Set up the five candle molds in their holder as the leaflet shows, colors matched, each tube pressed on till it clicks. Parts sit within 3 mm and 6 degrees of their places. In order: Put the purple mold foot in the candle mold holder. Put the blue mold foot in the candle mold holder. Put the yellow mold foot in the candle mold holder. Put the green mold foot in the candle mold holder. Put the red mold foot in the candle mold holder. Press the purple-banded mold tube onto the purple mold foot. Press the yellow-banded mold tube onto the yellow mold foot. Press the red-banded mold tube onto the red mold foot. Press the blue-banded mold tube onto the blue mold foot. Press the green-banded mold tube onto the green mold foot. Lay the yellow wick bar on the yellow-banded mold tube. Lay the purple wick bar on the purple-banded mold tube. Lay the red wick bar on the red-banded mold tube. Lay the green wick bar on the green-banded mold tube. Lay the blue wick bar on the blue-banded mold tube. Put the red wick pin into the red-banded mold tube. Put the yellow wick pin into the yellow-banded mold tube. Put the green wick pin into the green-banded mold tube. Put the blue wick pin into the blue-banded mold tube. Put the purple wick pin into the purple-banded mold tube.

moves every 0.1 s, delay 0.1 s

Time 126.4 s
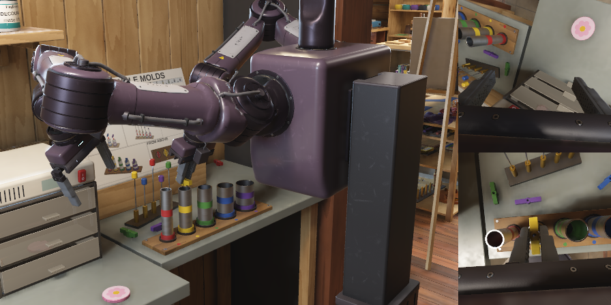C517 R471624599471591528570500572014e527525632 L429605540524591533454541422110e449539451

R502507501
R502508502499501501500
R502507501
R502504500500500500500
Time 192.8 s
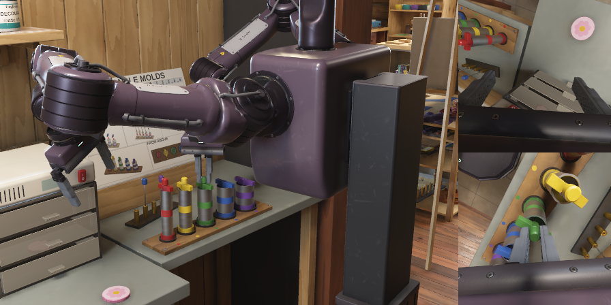C517 R484629611500600503401500512015e540519639 L428605540524591534454541422110e449540451

hold
R502500500500500500512
hold
hold
hold
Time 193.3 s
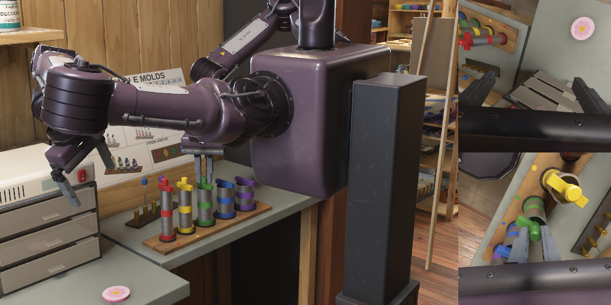C517 R484629611500600503401500512024e540519639 L428605540524591534454541422110e449540451

hold
hold
R500486501500500500508
R496474502500499500500
R481475507500498500500
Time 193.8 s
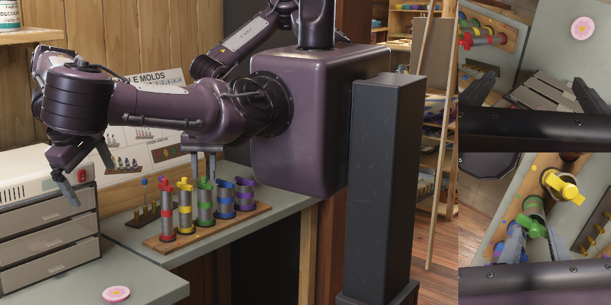C517 R483626611500600503401500511035e541518639 L428605540524591534454541422110e449540451

R466483511499497500500
R457491514499496500500
R455498516499496500500
R456502516499496500500
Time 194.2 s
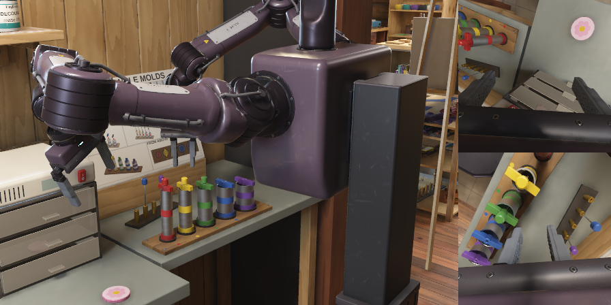C517 R468619616500600502400500506035e536516634 L428605540524591534454541422110e449540451

R456503515499496501500
R459506514500497501500
R462508513500497501500
R472511510500497501500
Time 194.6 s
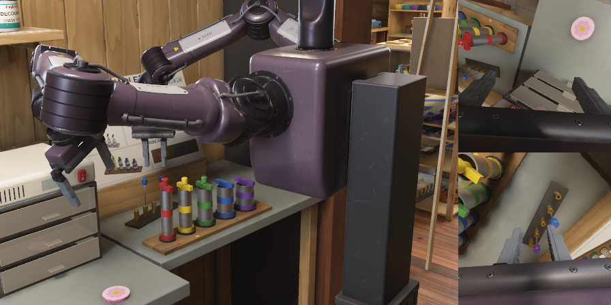C517 R448622622501600500400501501035e523523625 L428605540524591534454541422110e449540451

R483513506500498501500
R493509503
hold
hold
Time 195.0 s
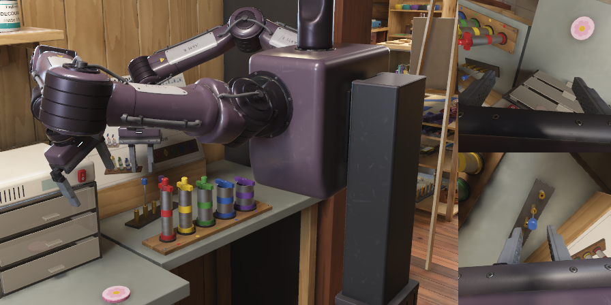C517 R441626625500600500400500499035e515530619 L428605540524591534454541422110e449540451

hold
R504509500
R505518499
R505521500
